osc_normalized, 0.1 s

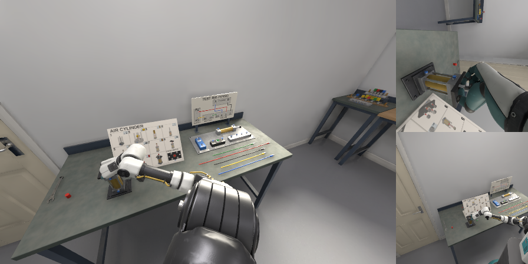R 537 -388 1024, 59 -40 -70, 56 83 0, 2, tips 17 34 108, 19 58 108, 6 45 63, -10 43 56, -22 42 51. Base. Head -74 35. Camera 15 -90 1564, 22 -79 -57, -96 -27 0

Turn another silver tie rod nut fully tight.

[0.000, 0.000, 0.000, 0.000, 0.000, 0.000, 1.00, -0.019, -0.074, 0.087, -0.022, 0.075, 0.082, 0.000, 0.000, 0.000, 0.000, 0.000, 0.000, 0.000, 0.000, 0.000, 0.000, 0.000, 0.000, 0.000, 0.000]
